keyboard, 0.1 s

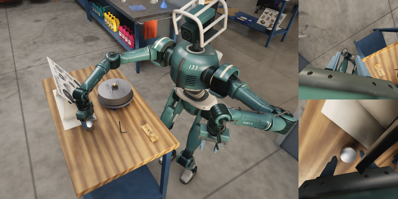R -345 894 803, 1 100 0, 20 -1 98, 70. L 258 741 521, 0 100 1, -97 0 26, 46. Base. Camera 947, 0 67 75, 100 -1 0

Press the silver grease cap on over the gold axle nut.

R> f2
